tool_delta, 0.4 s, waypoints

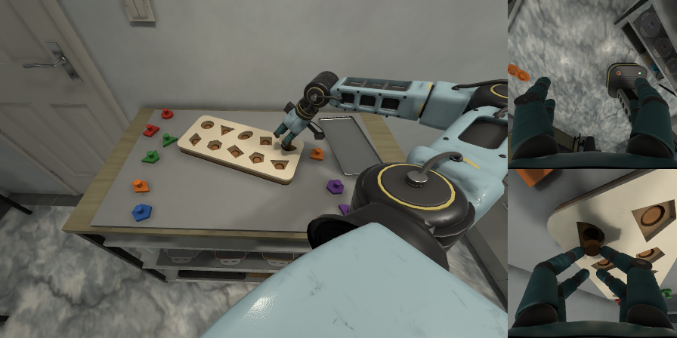R 104 467 515, -28 93 25, -67 0 -74, 19, tips 18 -18 131, 19 18 132, -19 13 130, -19 -12 129. L -533 299 -123, 0 100 0, 73 0 68, 112, tips 19 66 131, 19 -66 131, -19 -66 131, -19 66 131. Base. Head -43 51. Camera 546, 0 78 63, 100 0 0

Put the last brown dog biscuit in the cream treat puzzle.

R505499512500500500485t500501500i500498500m500500500r500500500 L500500500 B500500500
